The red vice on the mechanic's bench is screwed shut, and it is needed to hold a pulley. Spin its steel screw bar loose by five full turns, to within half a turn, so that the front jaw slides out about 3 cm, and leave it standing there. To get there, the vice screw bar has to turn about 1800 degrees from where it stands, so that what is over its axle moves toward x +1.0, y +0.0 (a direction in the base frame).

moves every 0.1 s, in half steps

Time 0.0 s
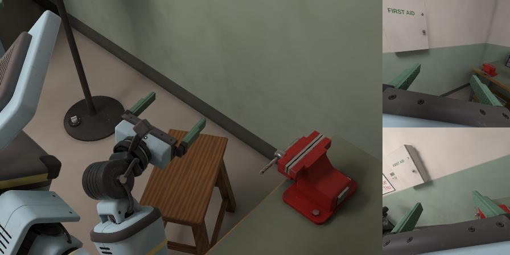C547 R477686436555507584582514445110e462745348 L361682552597508525523520405110e252729550

R500500500500500500460
R512496510504496502460
R530492524508488504460
R540492530510486504460
R536494528506490504460
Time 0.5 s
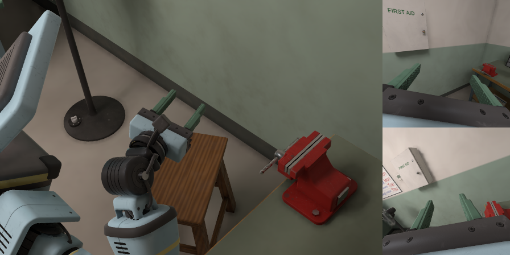C547 R484685441548504588586519452050e462746349 L361682552596508525523520405110e252729550

R530496522504494504460
R528494520504496504460
R530496520504494504472
R530496520502496506500e490470486 Le500502500
R540502520500502508500e524502532
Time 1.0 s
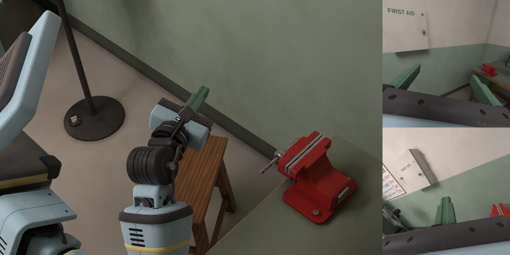C547 R492684446545504589586524456000e460739345 L361682552596508525523520405110e252729550

R546504522496508508500e551526572
R552510530490510510500e553522582
R550514528486516510500
R548522524484524510500
R544532522482530508500
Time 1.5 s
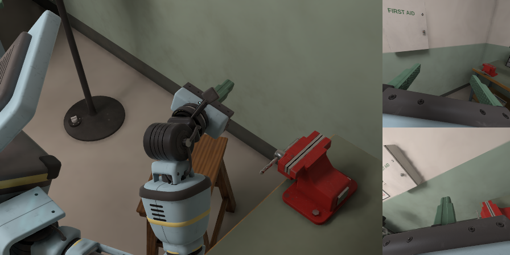C547 R505688453557518581576526441000e471742364 L361682552596508525523520405110e252729550

R538538522482532504500
R532540520482532502500
R526542518482534502500
R522544518484534502500
R520546520486534500500
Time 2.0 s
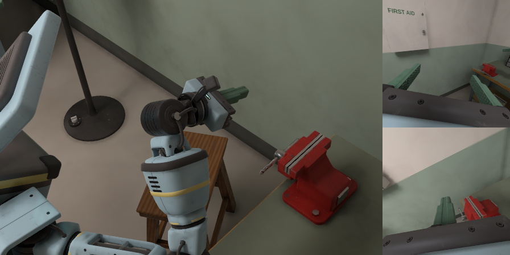C547 R513700458577531556554516417000e475740375 L361682552596508525523520405110e252729550

R520550520486534500500
R518552522488536500500
R516556524490536498500
R516560526490536498500
R516562526490536498500
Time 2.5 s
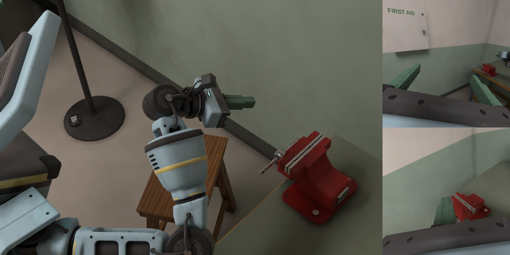C547 R517715465591534524524505403000e478742389 L361682552596508525523520405110e252729550

R514564528492536498500
R512566532492536498500
R510568534494536498500
R508562530496532496500
R506548522498524496500
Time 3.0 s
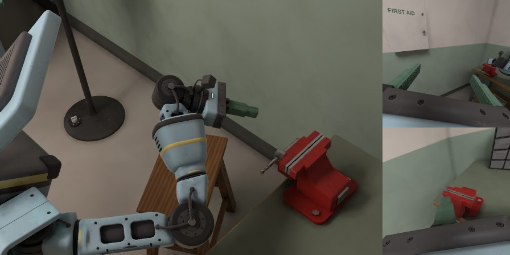C547 R520732473595532493493500400000e478747406 L361682552596508525523520405110e252729550

R504536518498518498500e498486526
R502534520498516500500e500450516
R504536520498516500500e498430518
R504548524500522498500e492432532
R506560528500526498500e484444558
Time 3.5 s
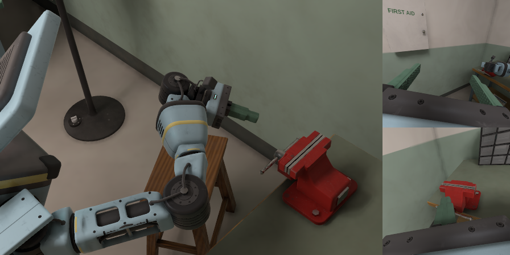C547 R521743478592530475475499403000e477735413 L361682552596508525523520405110e252729550

R506560530500526498500e481464568
R504550528502522498500e481484564
R500536518500514498500e486502546
R500514508500506500500e494504516
Re498498506
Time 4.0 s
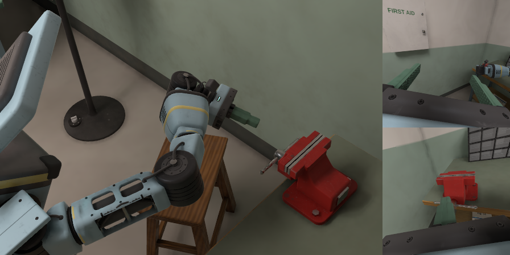C547 R522752483588528462461500408000e473731426 L361682552596508525523520405110e252729550

hold
hold
R528512496
R558524492
R570532487500498500500
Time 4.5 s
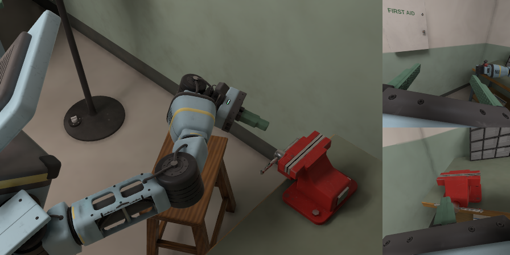C547 R530755482588529462461500408000e473732426 L361682552596508525523520405110e252729550

R568532493
R570536501
R570542513
R556546518
R538548518
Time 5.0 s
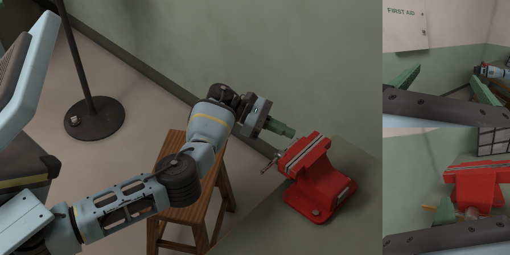C547 R547766483588528463461500408000e471739431 L361682552596508525523520405110e252729550

R522546514
R510544510
R502552504
R496568496502498500500
R482580480
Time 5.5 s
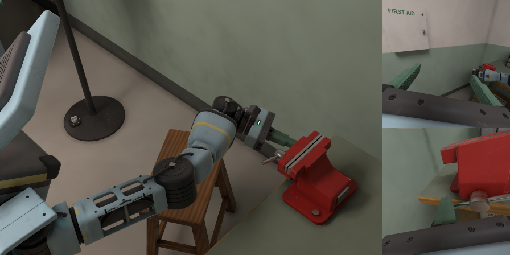C547 R548779484589528464462501407000e469747435 L360682552597508525523520405110e252729550

R466582464e520526456
R450564446500500502500
R437540432
R435504429
R435476428
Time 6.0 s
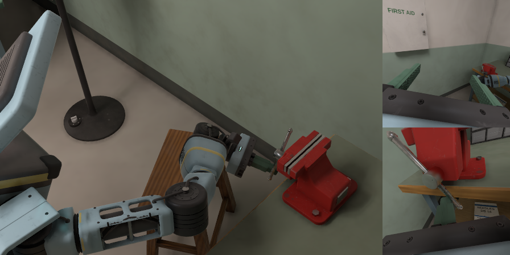C547 R533788471589528465464501407000e475749419 L361682552597508525523520405110e252729550

R446444438
R460422454
R482406480e506450474
R500402502e500446500
R522408528
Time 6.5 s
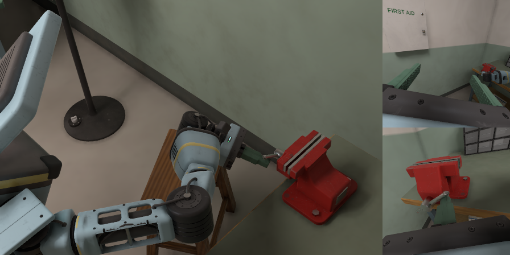C547 R528768465589529464462500407000e478739408 L361682552596508525523520405110e252729550

R538420546
R552452562
R561480572
R563514571
R557538566
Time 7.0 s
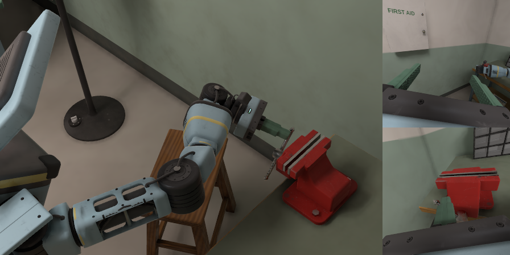C547 R543762480588528463461500408000e474737425 L360682552596508525523520405110e252729550

R540556548
R526556530
R514538514
hold
hold
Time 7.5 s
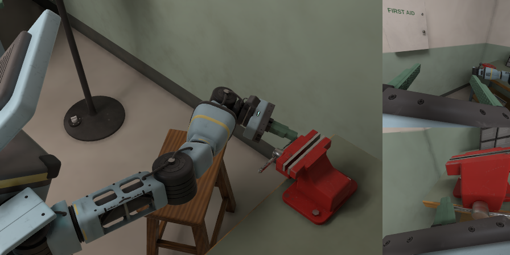C547 R548771486589528463462500408000e469743436 L361682552596508525523520405110e252729550

hold
R500530500
R498560496
R486586482
R472586466e518530464
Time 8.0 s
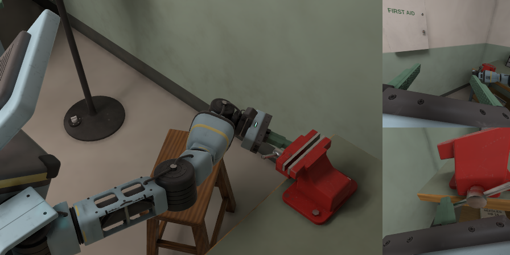C547 R546782484589527464462501407000e469748435 L361682552597508525523520405110e252729550

R454572448
R441550434
R435514429
R433486427
R443454434
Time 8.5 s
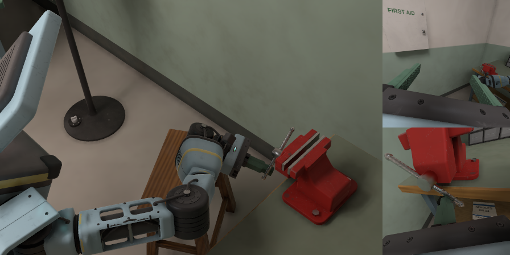C547 R530787469589529465463500407000e476749416 L361682552597508525523520405110e252729550

R458426448e512458450
R478408472e506450472
R496402496e502450492
R518408522
R536416544
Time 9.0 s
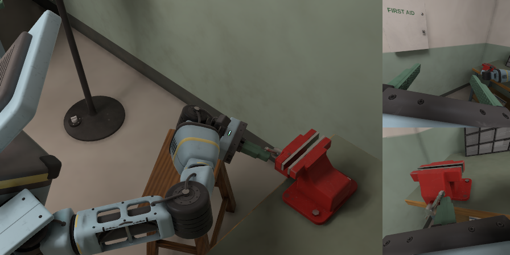C547 R529765468588529464462500407000e477738410 L361682552596508525523520405110e252729550

R552442562
R561476572
R563512571
R561540568
R546574552
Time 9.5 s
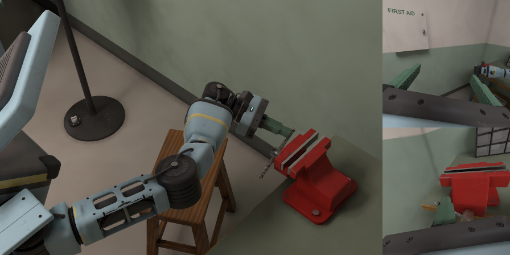C547 R544765484588528463461500408000e472739430 L360682552596508525523520405110e252729550

R528592534500498500500
R506600508
R486600486e504542484
R466590462e520528450
R450574444
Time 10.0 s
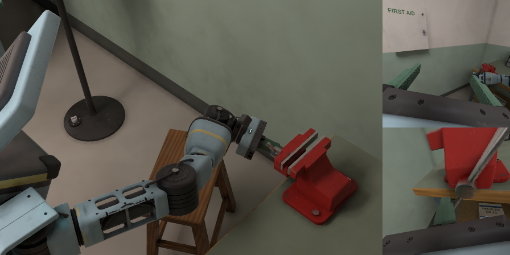C547 R541786482589528464462501407000e470749433 L360682552596508525523520405110e252729550

R437540431
R431508425
R435474429
R446446436
R464420456e512454456
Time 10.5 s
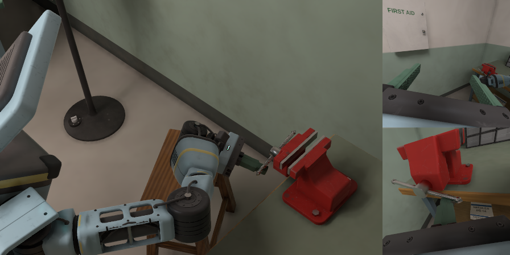C547 R526781467589529465463500407000e477747413 L361682552597508525523520405110e252729550

R482408478
R504404506
R524408526
R542428548
R555458564
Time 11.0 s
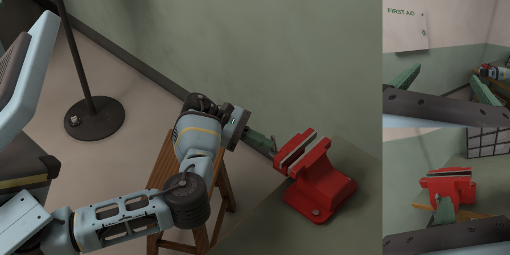C547 R532761473588529463461500408000e476736415 L361682552596508525523520405110e252729550

R561492572
R563520573
R553554564
R540580546
R520598522
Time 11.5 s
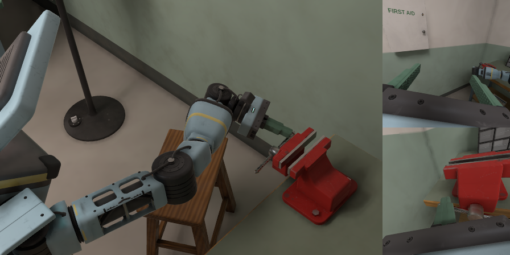C547 R545771487588528463461500408000e469742436 L360682552596508525523520405110e252729550

R502604500e492546504
R478598476e510536470
R458586456e524528444
R444560440
R435532429
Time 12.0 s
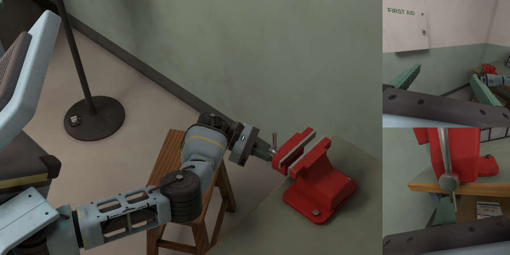C547 R536789479589528464463501407000e472750428 L361682552597508525523520405110e252729550

R433494427
R435468426
R450436442
R468416462e510454462
R490404490e504448486
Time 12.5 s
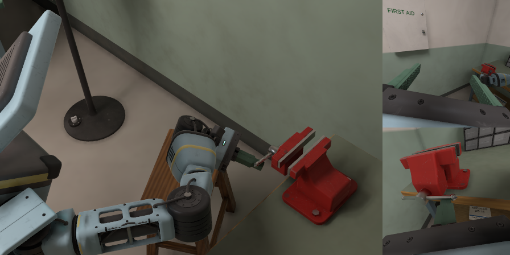C547 R524775467589529464463500407000e477744412 L361682552597508525523520405110e252729550

R510404512e498450510
R530416534
R546436554
R559472568
R565500573
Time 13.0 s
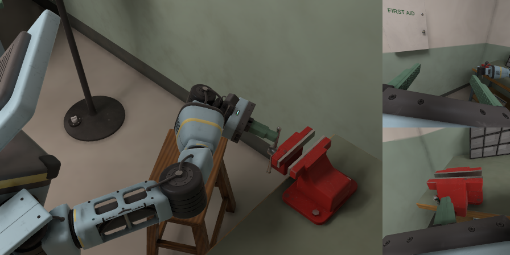C547 R535760479588529462461500408000e475736422 L361682552596508525523520405110e252729550

R561532568
R550564558
R532588538
R514602516
R492604488
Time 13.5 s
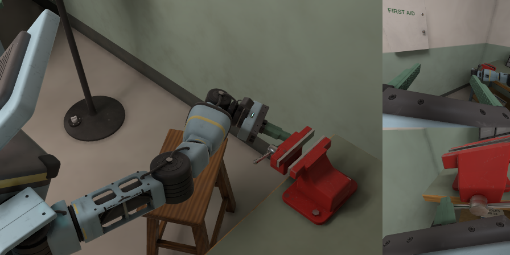C547 R544777488589528463461500408000e467746439 L360682552596508525523520405110e252729550

R472596468e518536460
R454576448e529520436
R439554434
R433518427
R431488425
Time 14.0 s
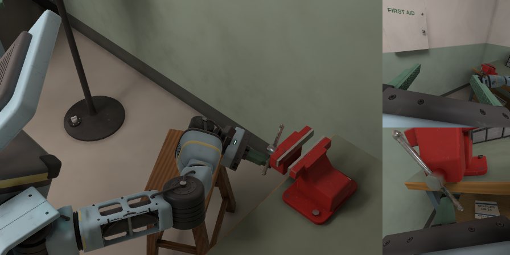C547 R530788476589528465463500407000e474750423 L361682552597508525523520405110e252729550

R441456432
R456428448
R476412470
R496406494e502444494
R520408520
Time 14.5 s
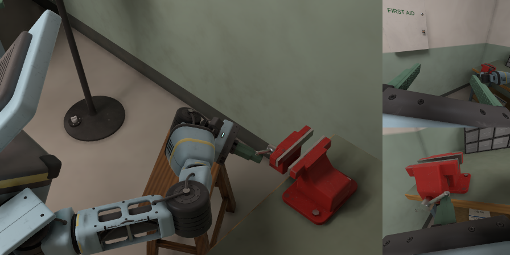C547 R524769469589530464462500407000e477740413 L361682552596508525523520405110e252729550

R536418542
R550450560
R561480570
R563514571
R559540568
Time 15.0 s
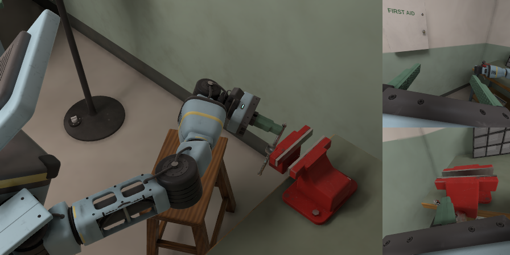C547 R539762484588529462460500408000e472737429 L360682552596508525523520405110e252729550

R542558550
R526558530
R512540512
R504518504
hold
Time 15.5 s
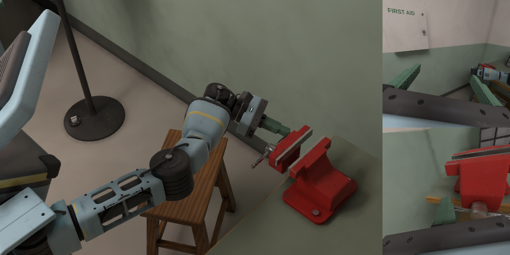C547 R544770490589528463462500408000e467743439 L361682552596508525523520405110e252729550

hold
R486496514
R466488526
R438476532
R418468529500500500540e498476506
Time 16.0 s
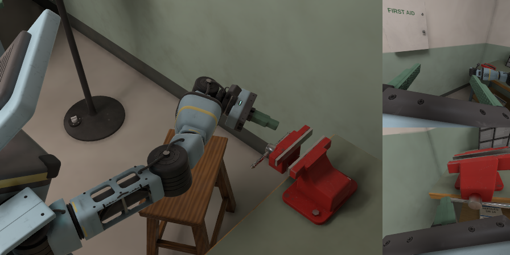C547 R534767495589528464462500407000e466742441 L361682552597508525523520405110e252729550

R410458519500500500540e502470498
R412452509500500500540e504470492
R434456501500500500540e502470496
R456468496500502500540
R480484496500502500540
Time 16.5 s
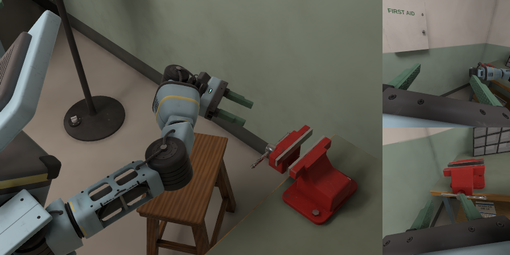C547 R516757497589528464462501407065e467735440 L361682552596508525523520405110e252729550

R494496498500500500540
R500500500500500500538
hold
hold
hold
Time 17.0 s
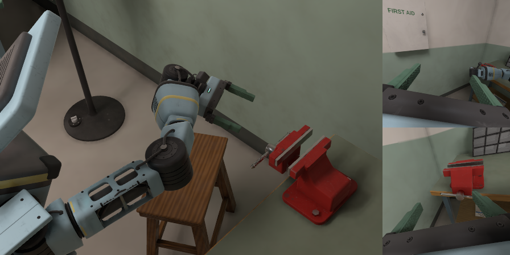C547 R516757497589528464462501407110e467734440 L361682552596508525523520405110e252729550

hold
hold
hold
hold
hold
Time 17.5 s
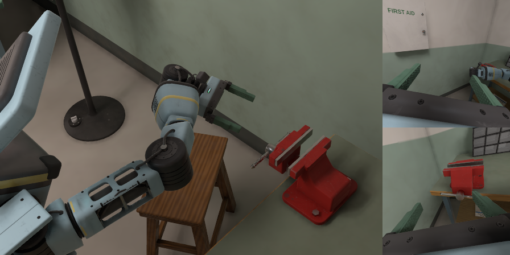C547 R516757497589528464462501407110e467734440 L361682552596508525523520405110e252729550

done
